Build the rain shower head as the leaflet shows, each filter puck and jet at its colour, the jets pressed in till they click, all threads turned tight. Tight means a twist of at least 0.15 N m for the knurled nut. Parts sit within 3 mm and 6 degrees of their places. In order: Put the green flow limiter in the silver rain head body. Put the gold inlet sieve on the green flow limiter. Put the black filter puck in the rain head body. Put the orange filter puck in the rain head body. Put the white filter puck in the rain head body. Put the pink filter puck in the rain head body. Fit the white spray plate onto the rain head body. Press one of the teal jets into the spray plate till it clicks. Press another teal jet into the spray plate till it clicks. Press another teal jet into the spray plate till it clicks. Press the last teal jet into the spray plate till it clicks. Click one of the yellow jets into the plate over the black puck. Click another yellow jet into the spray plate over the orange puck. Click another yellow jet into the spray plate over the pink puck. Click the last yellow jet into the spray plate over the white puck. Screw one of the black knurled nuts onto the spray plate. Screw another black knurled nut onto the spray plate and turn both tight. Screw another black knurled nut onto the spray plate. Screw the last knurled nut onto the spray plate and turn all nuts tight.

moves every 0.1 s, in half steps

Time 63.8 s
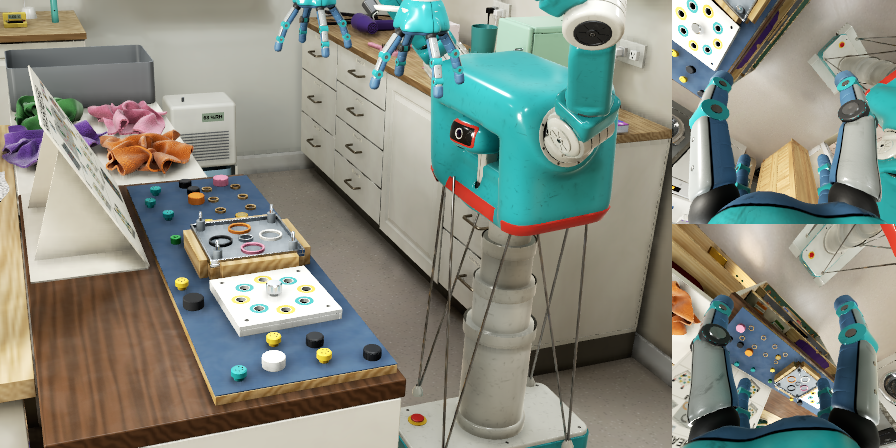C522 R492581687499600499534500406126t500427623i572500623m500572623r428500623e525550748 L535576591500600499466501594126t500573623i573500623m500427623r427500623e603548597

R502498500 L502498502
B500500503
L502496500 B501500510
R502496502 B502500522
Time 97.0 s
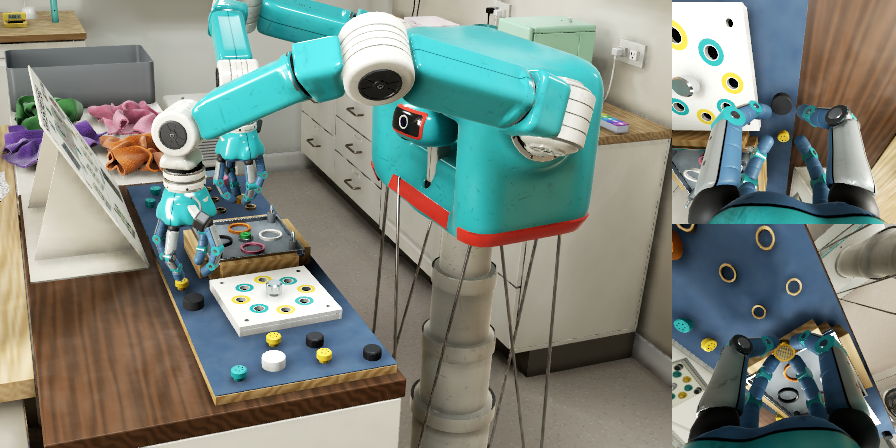C522 R462636618500600500554500416021t500483623i518500623m500518623r483500623e454563689 L449638546500600500462500408041t500528623i527500623m500473623r473500623e516556537

R520470400500472500500e510494402
R518478402498472500500e513502409
R516484413498472500500e515510419
R513494434500472500500e515512433
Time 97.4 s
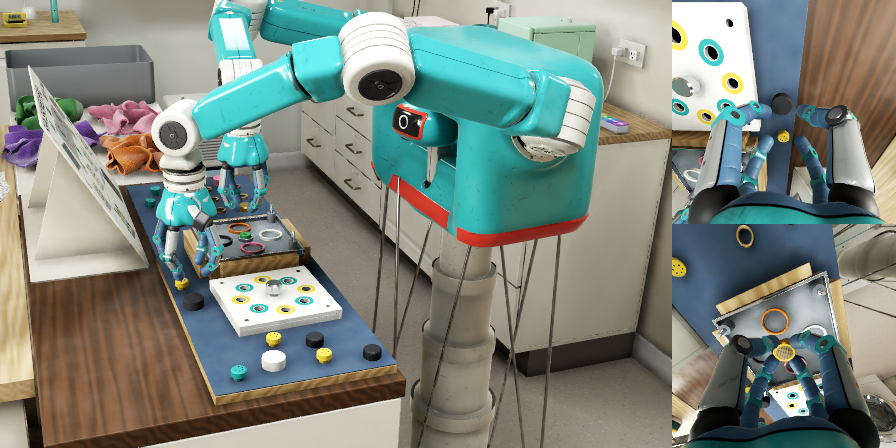C522 R466632598500600500570500429021t500483623i518500623m500518623r483500623e457563670 L449638546500600500462500408041t500528623i527500623m500473623r473500623e516556537

R510500454498476500500
R507500477498486500500
hold
hold
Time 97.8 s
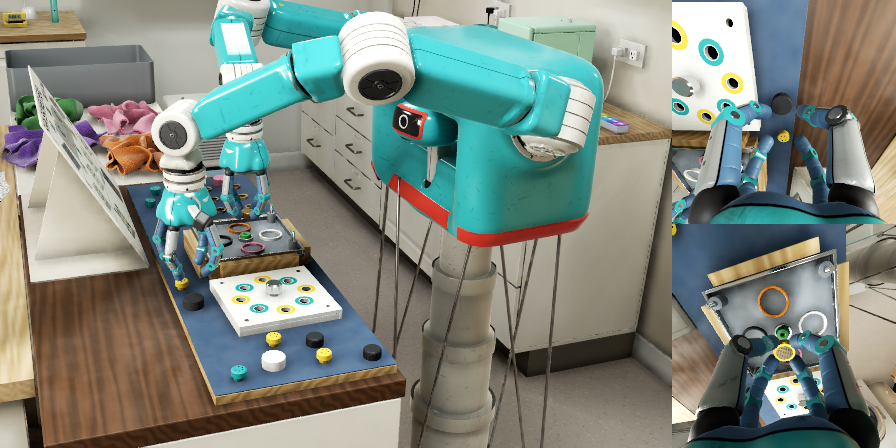C522 R466632594500600500576500435021t500483623i518500623m500518623r483500623e459565664 L449638546500600500462500408041t500528623i527500623m500473623r473500623e516556537

Ri496500498m501496498r503500499
hold
hold
hold
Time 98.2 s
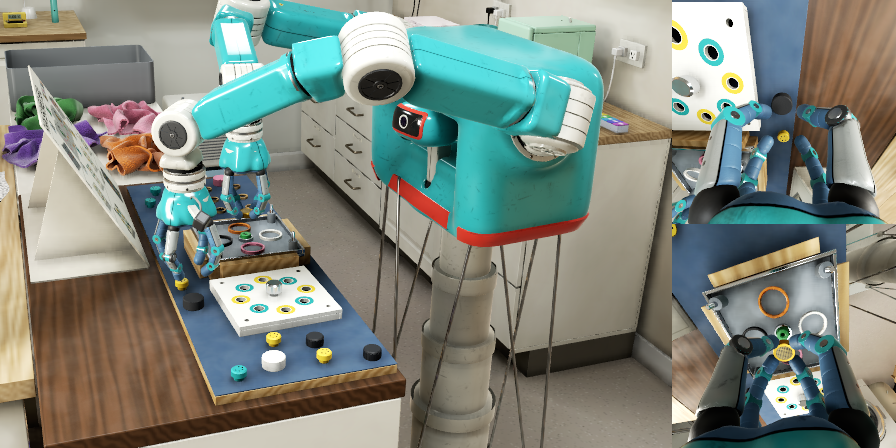C522 R466632594500600500576500435021t500483623i517500622m500518622r483500623e459565664 L449638546500600500462500408041t500528623i527500623m500473623r473500623e516556537

hold
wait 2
L504494501
hold
L502494500
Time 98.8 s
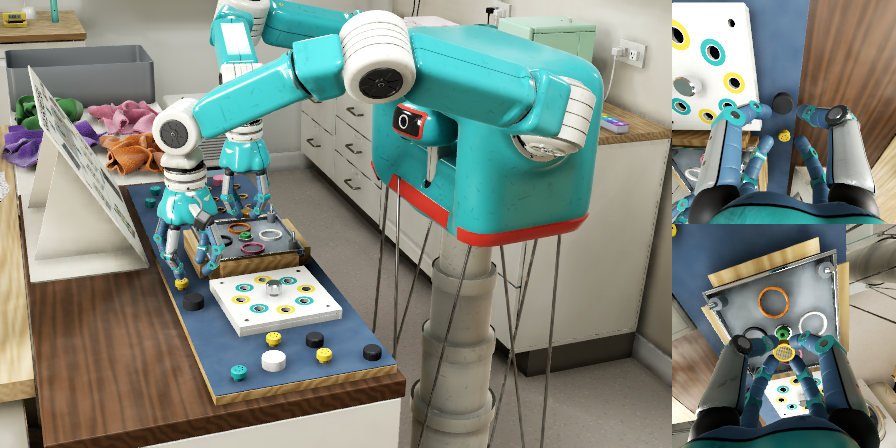C522 R466632594500600500576500435021t500483623i517500622m500518622r483500623e459565664 L449638546500600500462500408041t500528623i527500623m500473623r473500623e516555536

hold
Rt500503499i497499499m501497499r503499499
hold
R500514500 L502510500
R500538500 L504528499500498500500
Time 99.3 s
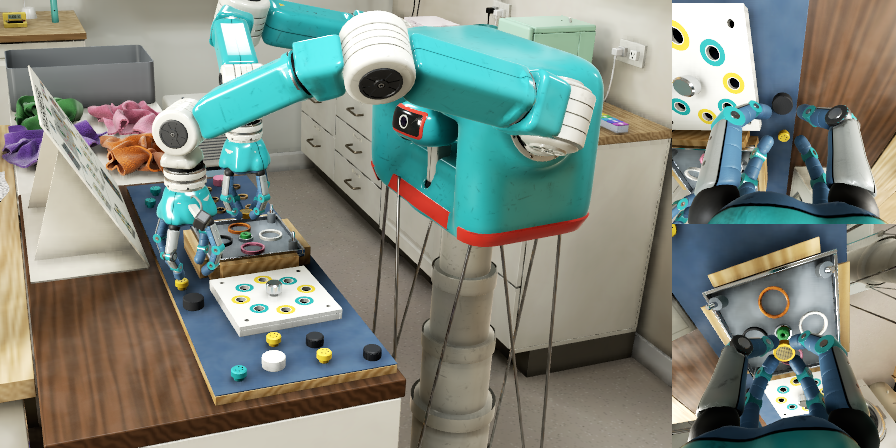C522 R466634594500600500576500435021t500483623i517500622m500518623r483500623e458565664 L449638546500600500462500408041t500528623i527500623m500473623r473500623e516556536

R500544500 L504540497e495528491
R500530500i497499499m501497499r503499499 L502540498e494532489
R502516502t500501500i499500500m500499500r501500500 L502534500
R502508502t500499500i501500500m500501500r499500500 L502530502t500498500i499500500m500501500r501500500
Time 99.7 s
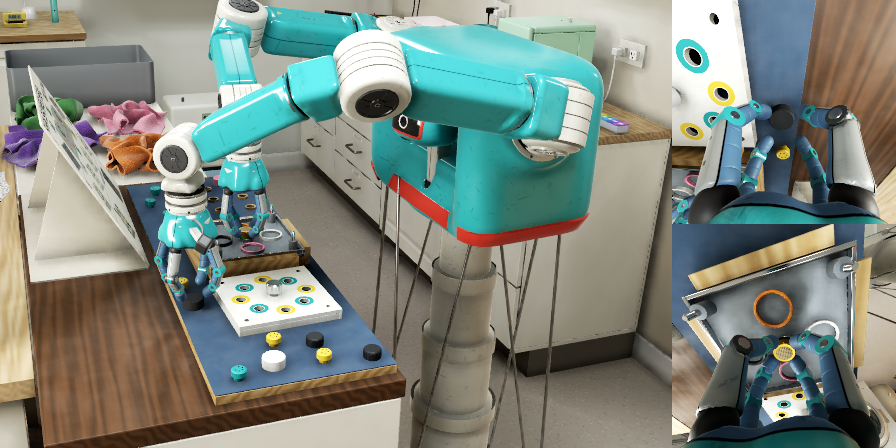C522 R466641594500600500576500435022t500483623i518500623m500518623r482500623e458570663 L450647545500600500463500407041t500528623i527500623m500473623r473500623e514562535

Rt500498500i502500500m500502500r498500500 L502522502t500495500i495500500m500505500r505500500
Rt500497500i503500500m500503500r497500500 L502512500t500495500
R502484500t500496500i504500500m500504500r496500500 L502502500t500495500i495500500m500505500r505500500
R502468502t500498500i501500500m500501500r499500500 Lt500494498i492500497m500508497r508500497
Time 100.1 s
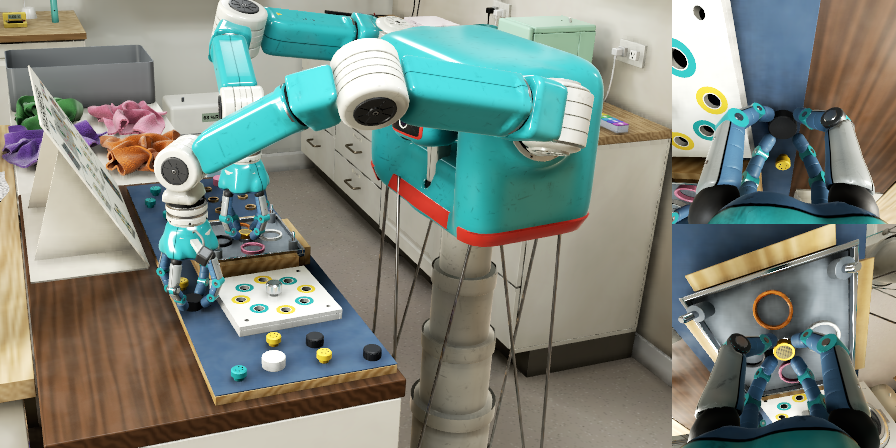C522 R466641594500600500576500435028t500480623i520500623m500521623r480500623e458570663 L450651545500600500462500407031t500522623i523500623m500477623r477500623e514564535

R491464522500498500500t500491500i508500500m500508500r491500500 L502488502t500484492i478500489m500522489r522500489
R479470550500494500500i508500500 L502474502t500483492i477500488m500523488r523500488
R466476574500492500500e484482573 L502460516t500483491i476500487m500524487r524500487
R460482587500492500500e486482585 L505450538t500483491i475500486m500525486r525500486
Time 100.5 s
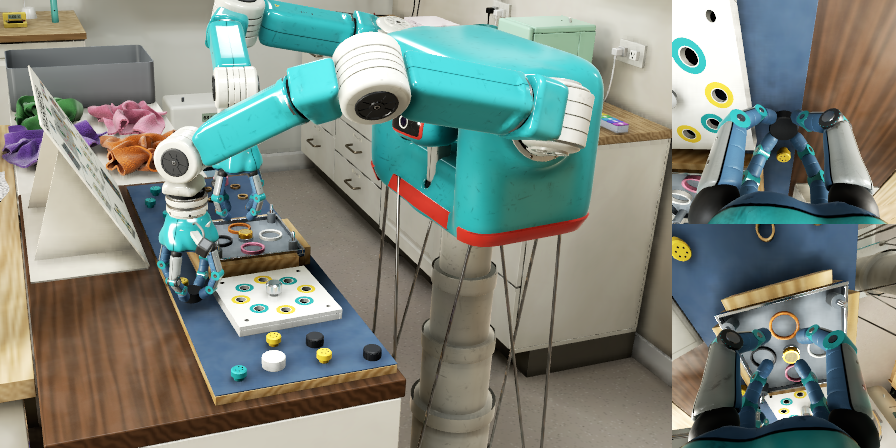C522 R461635603500600500578500438043t500472623i528500623m500528623r472500623e456566673 L450647546500600500462500407026t500519622i520500622m500480622r481500622e514561535

R457490593500492500500e489490591 L510444555r524500486
R455496595500492500500e493498592 L512442567i476500487m500524487r523500487
R455500595500492500500e499500591 L513444573i477500487m500523487
R455502595500492500500t500502500i499500500m500499500r502500500e505500588 L513444577
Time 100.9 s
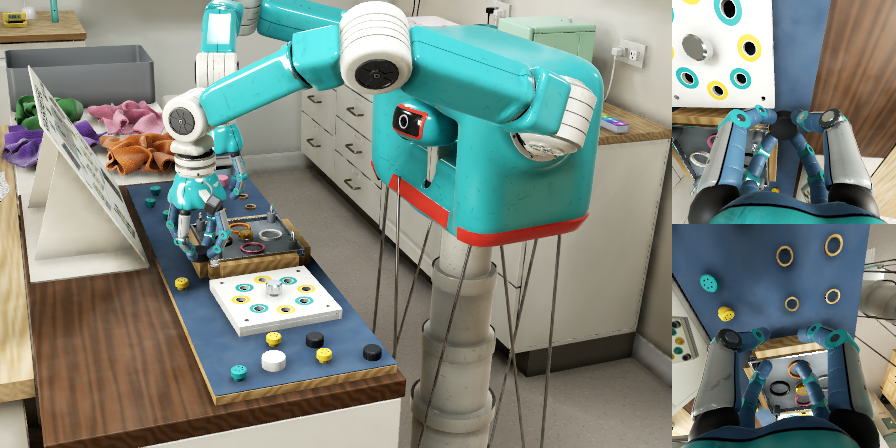C522 R451634623500600499582500443045t500471623i529500623m500529623r471500623e454564693 L451635560500600500463500407025t500519622i520500622m500480622r481500622e515552541

R457504595502492500500t500504499i496500499m500496499r505500499e509504588 L514458583500502500500t500484492i477500488m500523488r522500488
R457506595502492500500t500501500i500500501m500499500r501500500e514502581 L515480589
R456508589500492500500i499500500m500499500r501500500 L515500587
R459510583500492500500r499500500 L514508581
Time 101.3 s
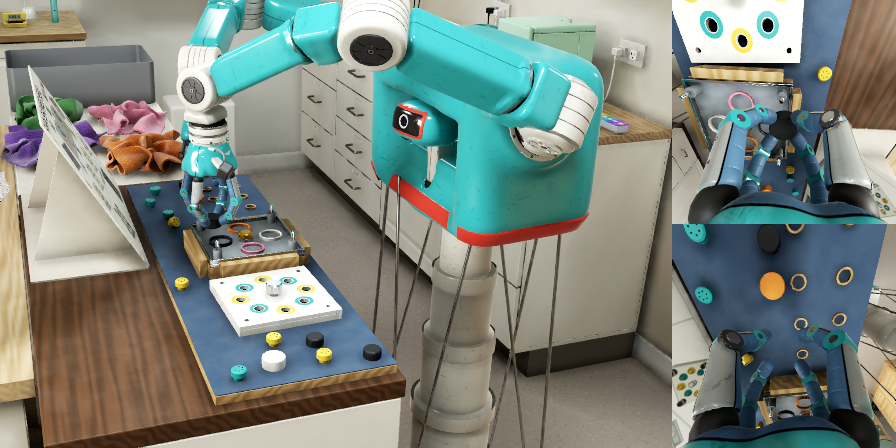C522 R441636643500600500585500448041t500473623i528500623m500527623r473500623e457565711 L454631578500600500462500407025t500519622i520500622m500480622r481500622e515548551

R468512569500492500500i499500500 L512510567
R477512552500492500500 L509512549t500485492i478500488m500522488r521500489
R488508530 L506508527
R495502511 L504504512
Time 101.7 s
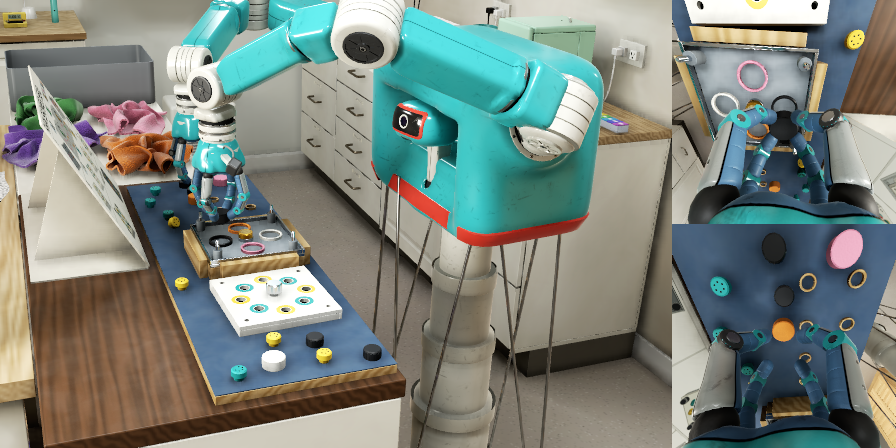C522 R436639654500600499588499452041t500473623i527500623m500527623r473500623e459567720 L455634589500600500462500408026t500519622i520500622m500480622r481500622e513549557

R500498502 L502498502
hold
hold
R502516500 L500516500
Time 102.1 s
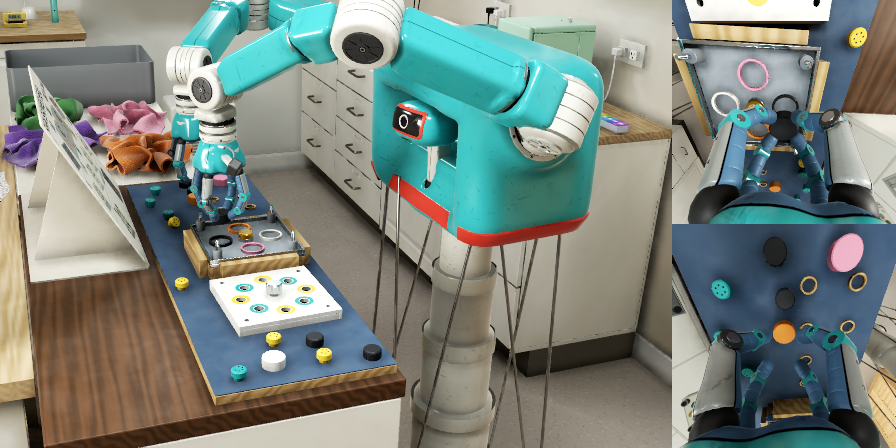C522 R436639654500600500588500452041t500473623i527500623m500527623r473500623e459567720 L455634589500600500462500408026t500519622i520500622m500480622r481500622e513549557

R504542501 L496542501
R503550504 L496548499
R502538502t500502500i499500500m500499500r501500500 L500534500t500486493i480500490m500520490r519500490
R502520500t500506500i495500500m500496500r505500500 L502516500t500494497i490500496m500509496r509500496
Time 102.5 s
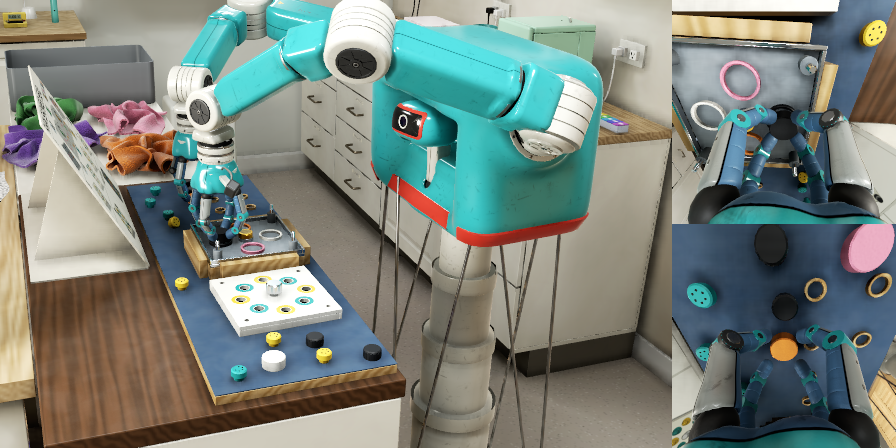C522 R436648654501600500588499452041t500473623i527500623m500527623r473500623e458571719 L455642589500600500462500408026t500519622i520500622m500480622r481500622e511554558

R504510499 L504506501t500501500i501500500m500499500r499500500
Rt500505500i495500500m500496500r505500500 L502502500t500502500i502500500m500499500r498500500
Rt500502499i498500499m500499499r502500499 Lt500503500i502500500m500498500r497500500
R500488500t500509496i488500495m500488495r512500495 L500492500t500503500i503500500m500497500r497500500
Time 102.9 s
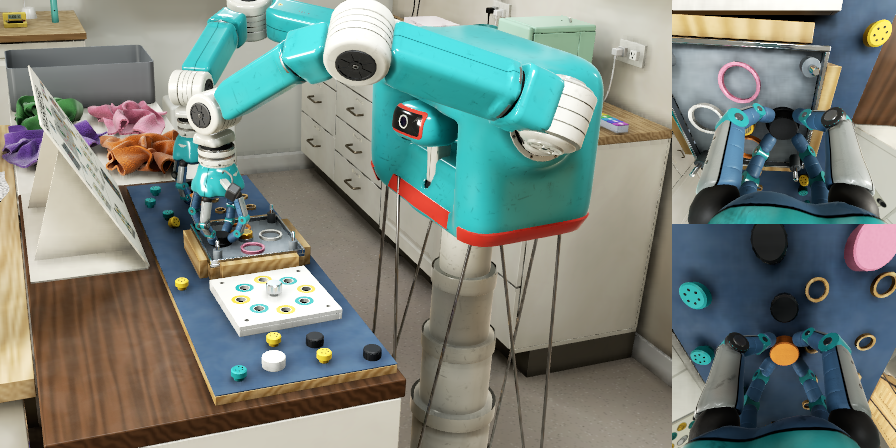C522 R436650654500600500588500452030t500479623i521500623m500523622r478500623e458572719 L455644589500600500462500408032t500522622i523500622m500477622r478500622e511555558

R502474500t500515493i479500490m500479490r521500490e502484498 L502482502t500503500i503500500m500497500r497500500
R512464482t500519490i474500485m500473486r527500485e498480486 L502474502
R526460456i474500485m500474486e491484469 L502472500t500502500i502500500m500498500r498500500
R538460430t500517491i476500487m500476488r524500487e487484449 L508464483t500505501i504500501m500496501r495500501
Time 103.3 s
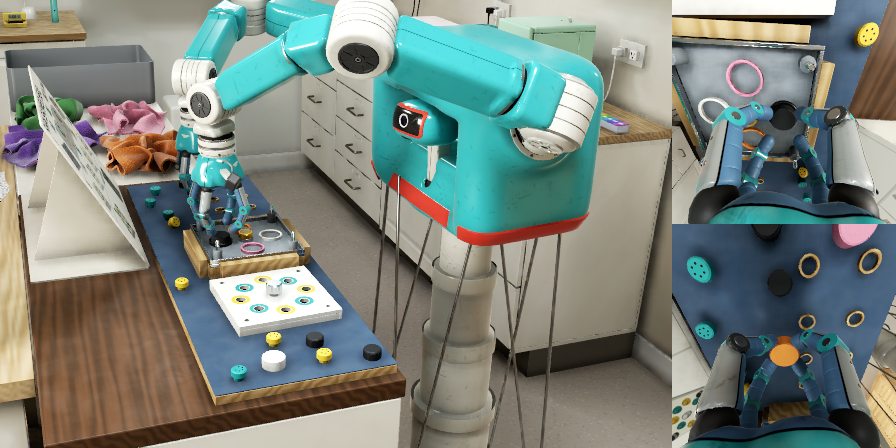C522 R439643648500600500588500452026t500482622i519500622m500520622r480500622e458569716 L455639589500600500462500408037t500525622i525500623m500474622r475500622e512552558

R544462415t500516492i478500489m500478489r522500489 L516454457i504500501m500496501
R547464408t500515493i480500490m500479490r520500490 L525458432
R549466408t500513493i481500490m500481490r519500490 L530470413i502500500m500498500
R549472408t500512494i483500492m500482492r517500492 L533484404
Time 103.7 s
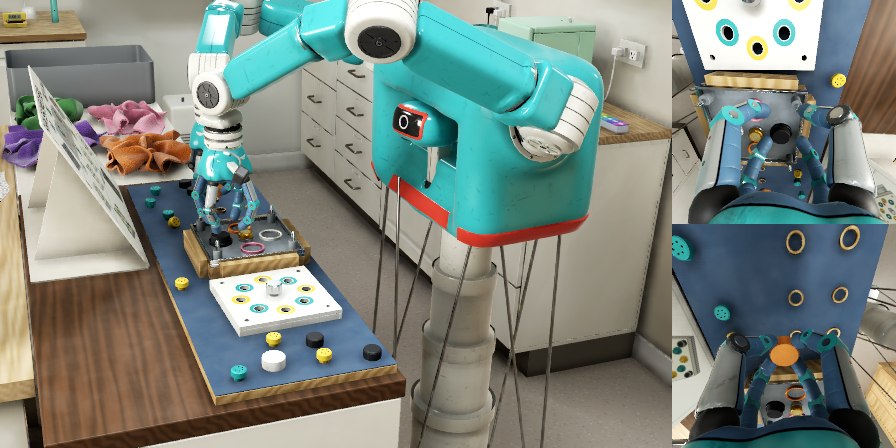C522 R449636629500600500588500452026t500481622i519500622m500521622r480500622e454566701 L460632573500600500462500407045t500529623i529500623m500471623r471500623e517544547

R551474406t500511495i484500493m500484493r516500493e497484409 L534494402r499500500
R549478408i485500493r515500493 L536500400498500500500
R546482415t500510495i486500493m500485493r514500493 L536502400
R539490432t500509496i487500494m500486494r513500494 L534506402
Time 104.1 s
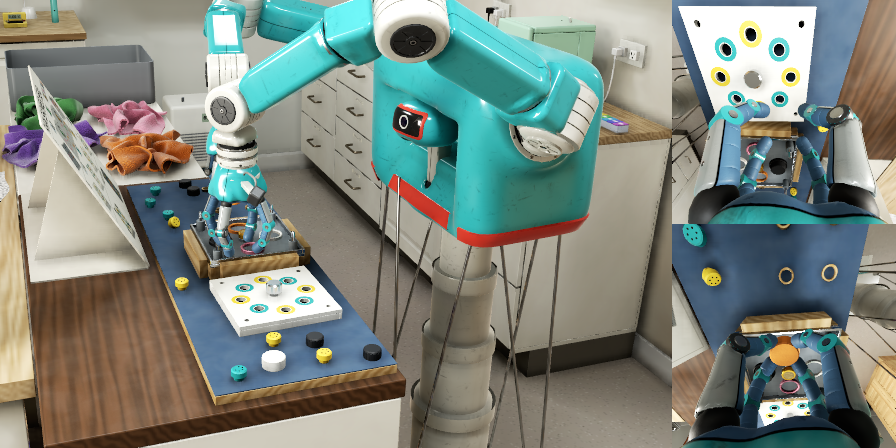C522 R460632610501600500588499452026t500481622i520500622m500521622r480500622e455564682 L468632551499600500462500407045t500529623i529500623m500471623r470500623e525541532

R529496447m500487494 L532508402
R518498469m500487495r512500495 L532508402e542512429
R508498489i488500495m500488495 L534506402t500498500i498500500m500502500r501500500e547524420
Rt500508496 L534508400t500496499i494500499m500506499r505500499e550526426
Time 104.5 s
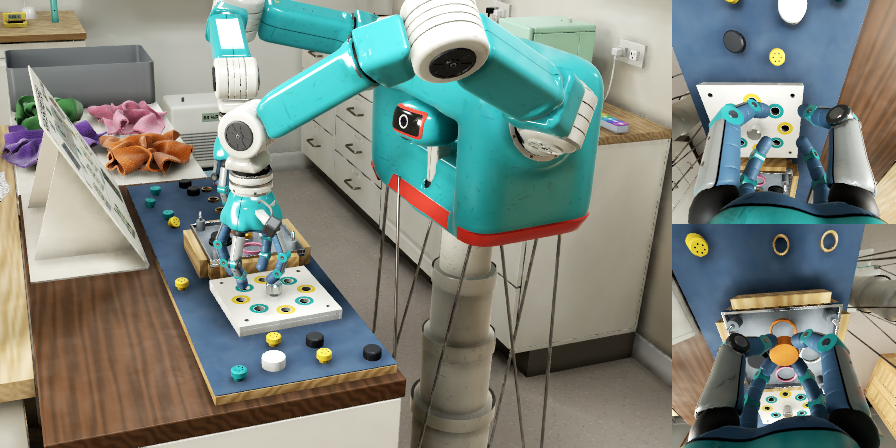C522 R463632604500600500588499452027t500481623i520500622m500521622r480500622e456565675 L475635530500600500462500407043t500528623i529500623m500471623r471500623e535543517

Ri489500495r511500495 L534512402t500499500i499500500m500501500r501500500
Rm500489495 L531514407i499500500m500501500r501500500e547528445
Rm500488495r512500495 L530512413i501500500m500499500e543532449
Rt500509496i487500494m500487494 L526514426
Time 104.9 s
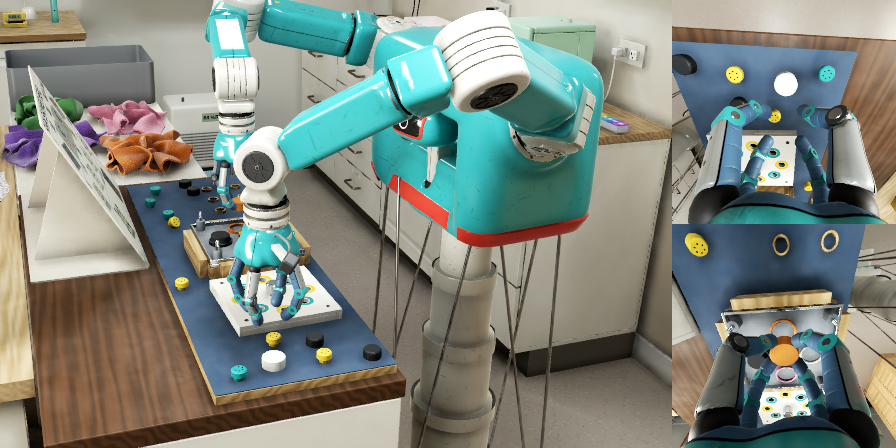C522 R462633604501600500588499452027t500481622i520500622m500521622r480500622e456565675 L482638510500600500462500408041t500528623i527500623m500473623r472500623e545549505

L518512445
L512508470t500499500
L506502489
hold
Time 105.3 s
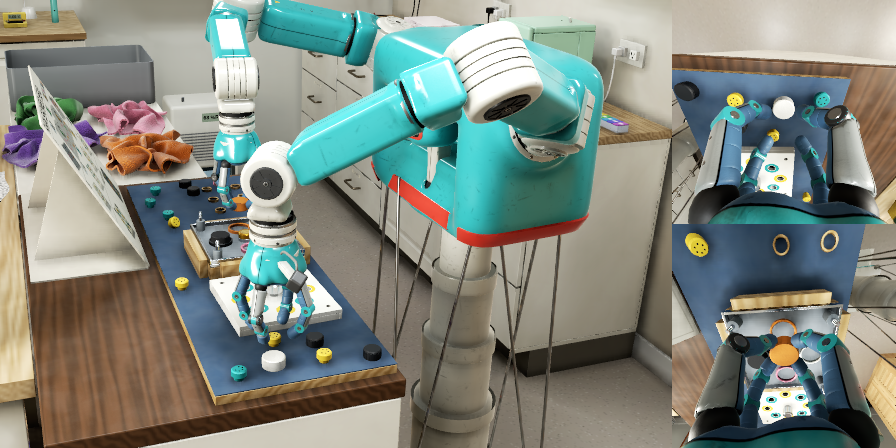C522 R462632604501600500588499452027t500481622i520500622m500521622r480500622e456565675 L484640505500600500462500408041t500527623i527500623m500473623r472500623e548552501

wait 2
L500496502500500502500
R502504502 L500504502
R502528502 L500530502
R500546502 L500550502
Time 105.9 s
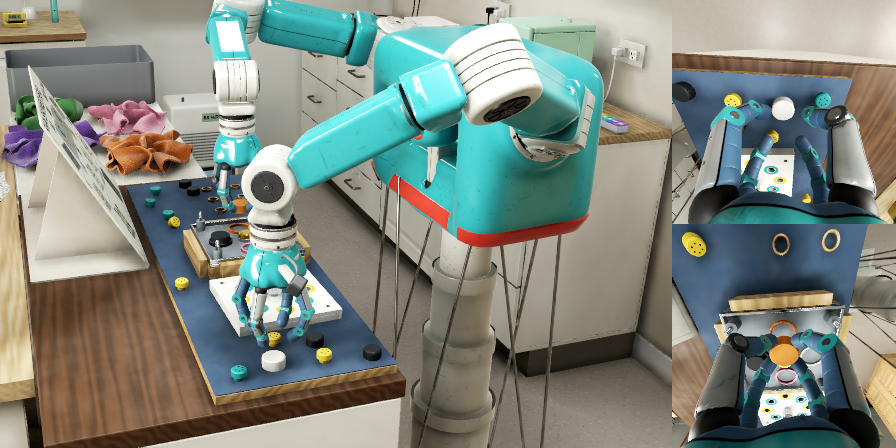C522 R463635604500600500588499452027t500481622i520500622m500521622r480500622e455566675 L484643505499600500462500408040t500527623i527500623m500473623r472500623e547553501

R500540502 L500546502
R500524502500500502500t500506498i491500497m500491497r509500497 L500530500t500495500i496500500m500504500r504500500
R504512501t500501499i498500499m500498499r502500499 L502514502
R502504500t500499500i501500500m500501500r499500500e501496496 L502506502t500495500i496500500m500504500r504500500
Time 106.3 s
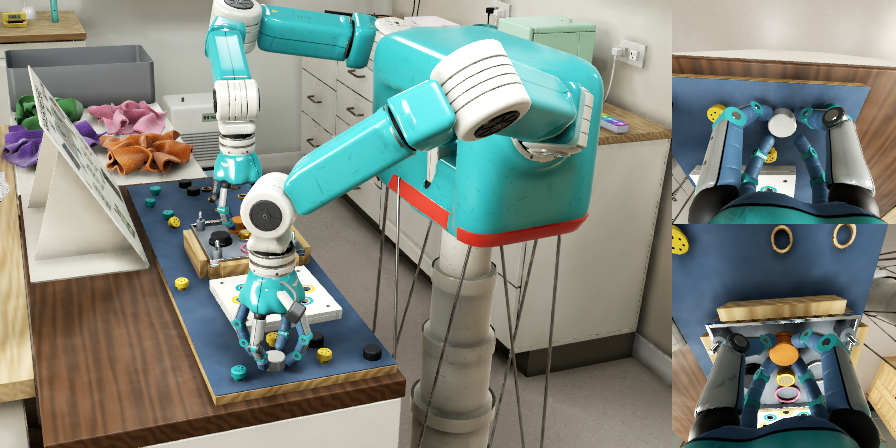C522 R462642604500600500588500452028t500480623i520500623m500521622r479500623e455570674 L483651505500600500462500408034t500523623i525500623m500475623r475500623e544557501

Rt500498500i502500500m500502500r498500500 Li496500500m500504500r504500500
R502494502t500497500i503500500m500503500r497500500 L502494500t500495498i493500498m500507498r507500498
R502486502t500494500i505500500m500505500r495500500 L502480500t500486493i480500491m500520491r519500491
R502478500i505500500 L501468510t500484492i479500489m500522489r520500489
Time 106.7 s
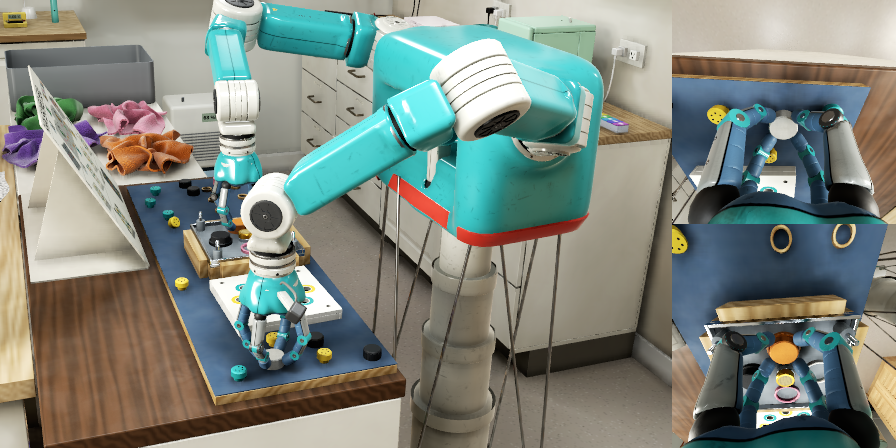C522 R462641604500600500588500452035t500476623i523500623m500525623r476500623e455569674 L483650505500600500462500408027t500520622i521500622m500479622r480500622e545556501

R502474500t500496500 L499460536t500487494i482500491m500518491r517500492
R499472510500502500500t500496500i504500500m500503500r496500500 L497458565i483500492r515500493
R494476539500510500500 L495464590t500489495i484500492m500516492r514500494
R486480569500518500500 L494470602i485500493
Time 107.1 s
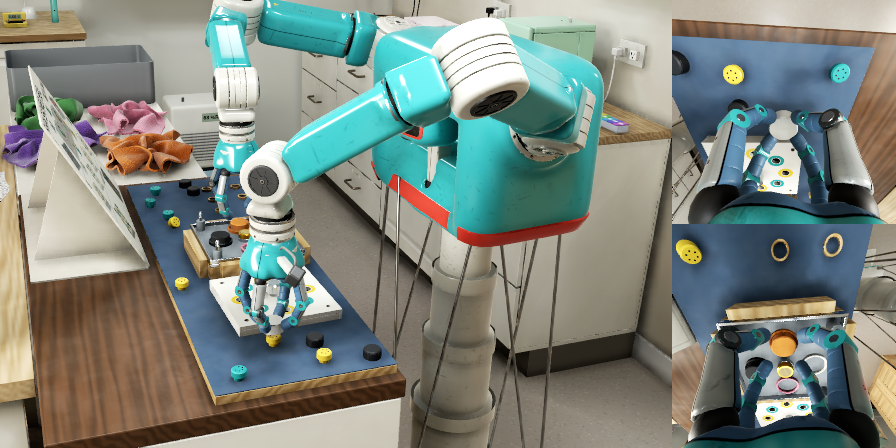C522 R462636607500600500586500450044t500471623i528500623m500529623r471500623e455566678 L482642517499600500462500408026t500519622i520500622m500480622r480500621e543550505

R481486590500520500500 L493472606m500515493r513500494e466468545
R480490598500520500500 L493474608
R480494602500520500500e508486598 L495478606t500490495i486500493
R478496602502522500500e514486597 L495480608
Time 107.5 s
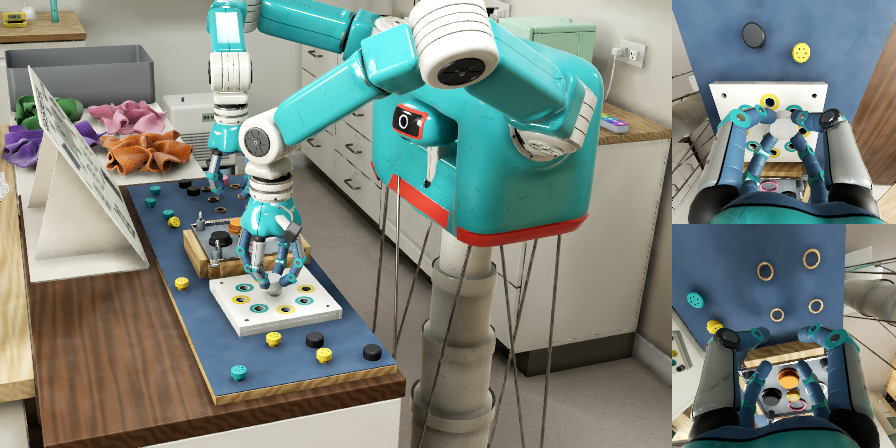C522 R457635628500600500578500437046t500470623i529500623m500529623r470500623e455563698 L480637540499600500462500407026t500519622i520500622m500480622r480500622e536544515

R480496600502522500500i501500500e520490594 L495482608
R480500602500520500500 L493484608
R478502602500520500500 L493486608500500498500
R478502602500520500500i499500500m500499500r501500500 L493486608
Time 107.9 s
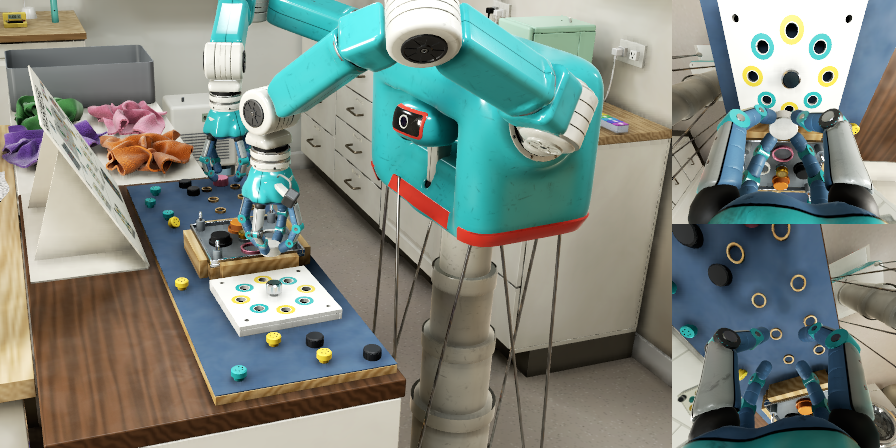C522 R452635649500600499567500426046t500470623i530500623m500529623r470500623e460562719 L478635563500600500462500407026t500519622i520500622m500480622r480500622e528541528

R480504602502520500500t500510497i485500495m500485495r515500495 L493488606
R480506600502522500500t500502500i498500500m500499500r502500500 L495490606
R481508596500522500500t500513495i482500493m500482493r518500493 L494494602
R482508583500520500500t500497501i505500502m500505502r495500502 L495498590
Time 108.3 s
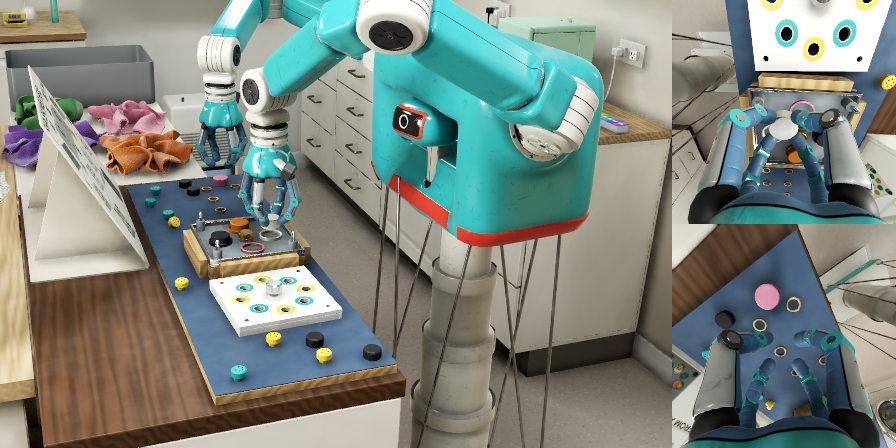C522 R447637671500600500554500416031t500477621i521500621m500521621r479500621e470563736 L477633586500600499462500407026t500519622i520500622m500480622r480500622e521540543

R487510565502520500500t500496502e531496536 L496502571
R490508544502518500500m500510504 L499502549
R495502521500510500500 L499500524
R501500506500504500500r498500501
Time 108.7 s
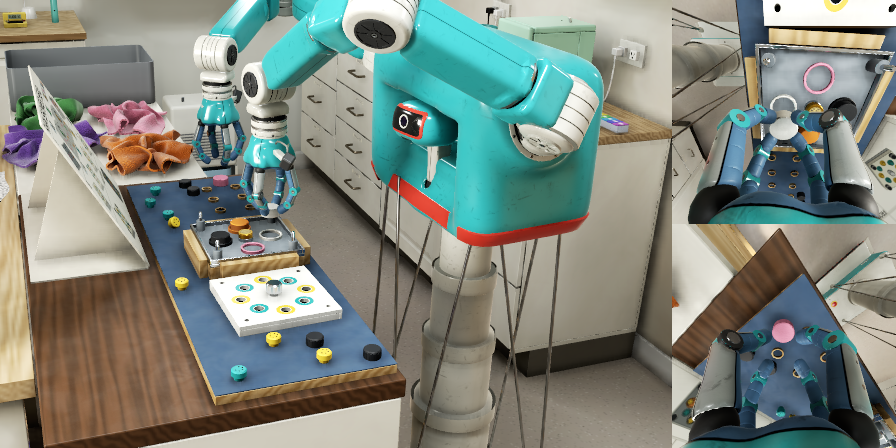C522 R444639681500600500544500410040t500473623i526500623m500526623r474500623e475563742 L476634597500600500462500407026t500519622i520500622m500480622r480500622e518542552

R502498500
L502498498
Lt500489495i485501493m500516492
hold
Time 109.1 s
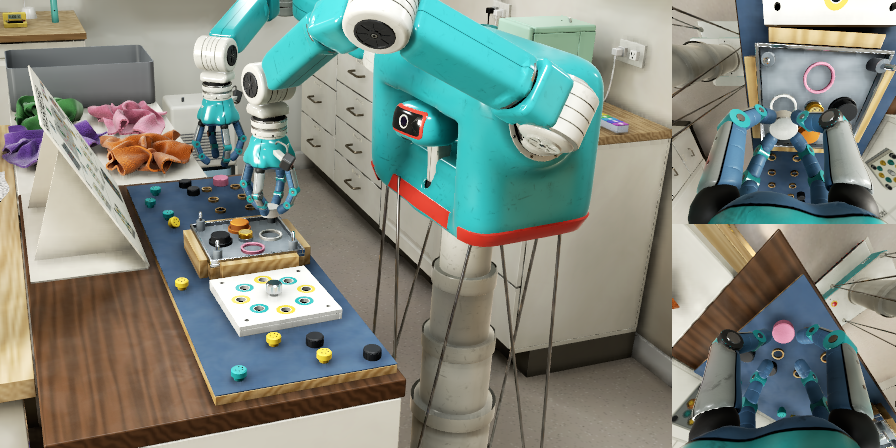C522 R444639681500600500543500410041t500473623i527500623m500527623r473500623e475563742 L476634597500600500462500407026t500519622i520500622m500480622r480500622e518542552

R502516502 L502516500
R503542504 L500542500
R503550504 L500546500
R500538502t500502500i499500501m500498500r502500500 L500532500t500490496i487501494m500514494r512501495
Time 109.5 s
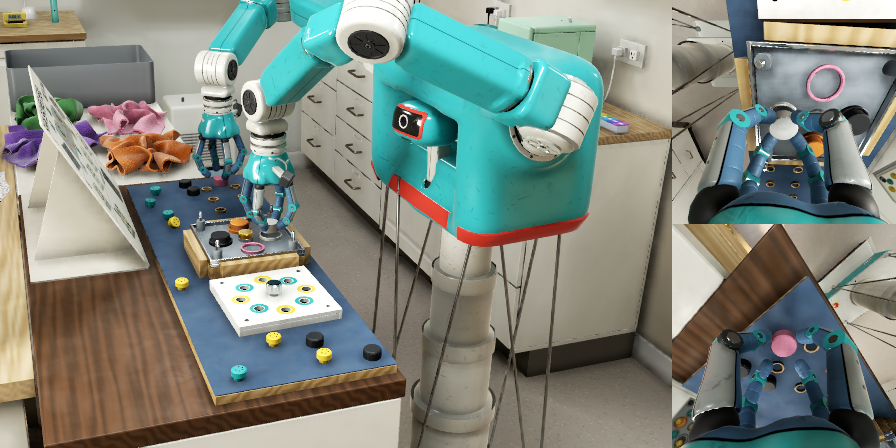C522 R444647681500600500543500410041t500473623i527500623m500527623r473500623e473565742 L475642597500600500462500407026t500519622i520500622m500480622r480500622e516546553

R502522500t500505500i496500501m500495500r505500500 L502516500t500496498i494500497m500507497r506500498
R504510499t500505500i495500500m500495500r505500500 L502506502t500501500i501500500m500499500r499500500
Rt500504500i494500500m500495500r505500500 L502502500t500502500i501500500m500499500r498500500
R500500500t500506497i490500496m500490496r510500496 L500500500t500503500i502500500m500498500r497500500
